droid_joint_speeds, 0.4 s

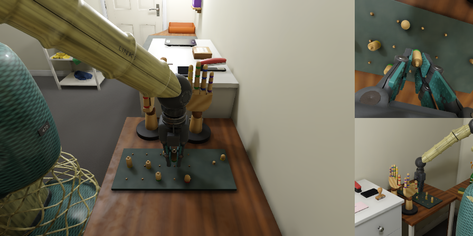R joints 147 17 25 112 -38 -49 133, 676 -130 68, 1 0 -100, 100 -4 1, 17. Torso joints 420. Base. Camera 674 -525 506, 2 81 -58, 100 -1 2

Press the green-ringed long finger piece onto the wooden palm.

[0.23, -0.06, 0.23, -0.08, 0.22, -0.33, 0.05, 1.00, 0.003, 0.000, 0.000, 0.000]
